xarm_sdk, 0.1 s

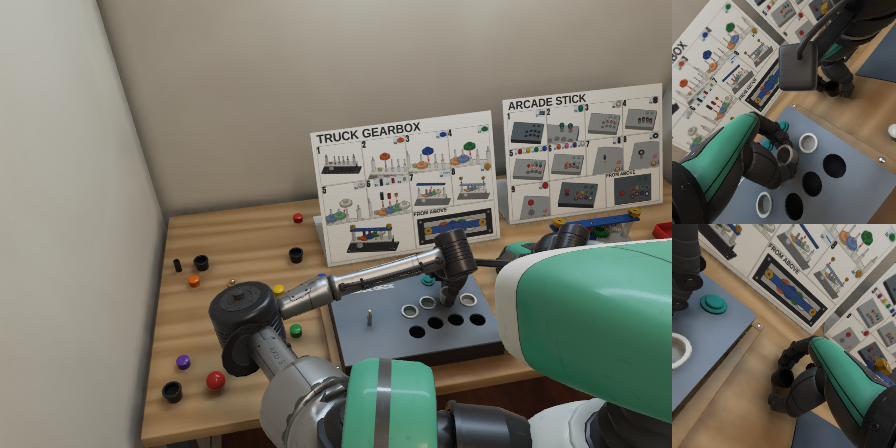R 595 -52 14, 0 -1 -100, 95 31 0, 47, tips 15 16 124, 24 78 125, 6 78 125, -10 40 66, -22 39 60. L 505 90 69, -1 1 -100, -100 6 1, 22, tips 14 -26 124, 23 -62 125, 6 -64 125, -10 -43 56, -22 -42 51. Base. Camera -183 212 789, 77 11 -63, 12 -99 -2
right.set_servo_cartesian([594.6, -51.9, 14.5, -179.8, 0.3, 107.9])
right.set_gripper_position(417)
right.move_thumb(15.3, 15.8, 124.2)
right.move_index(23.8, 77.6, 125.2)
right.move_middle(6.3, 78.1, 124.7)
right.move_ring(-10.1, 40.2, 66.2)
right.move_little(-21.7, 39.0, 59.6)
left.set_servo_cartesian([504.6, 89.8, 68.6, 179.7, 0.3, -93.2])
left.set_gripper_position(198)
left.move_thumb(14.3, -26.0, 124.0)
left.move_index(23.4, -62.4, 125.2)
left.move_middle(5.9, -64.4, 124.8)
left.move_ring(-9.9, -43.1, 55.8)
left.move_little(-21.7, -41.7, 51.1)
base.move(0.0, 0.0, 0.0)

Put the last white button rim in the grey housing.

right.set_servo_cartesian([595.0, -52.0, 12.6, -179.8, 0.3, 107.9])
right.move_thumb(15.4, 16.0, 124.3)
right.move_index(23.8, 77.9, 125.2)
right.move_middle(6.2, 78.7, 124.6)
right.move_ring(-10.2, 40.3, 66.2)
right.move_little(-21.4, 39.1, 59.7)
left.set_servo_cartesian([503.8, 89.5, 65.2, 179.7, 0.3, -93.1])
left.set_gripper_position(69)
left.move_thumb(15.9, -37.4, 120.7)
left.move_index(22.7, -57.6, 124.2)
left.move_middle(6.1, -59.0, 122.8)
left.move_ring(-10.3, -42.5, 56.0)
left.move_little(-21.2, -41.3, 51.5)
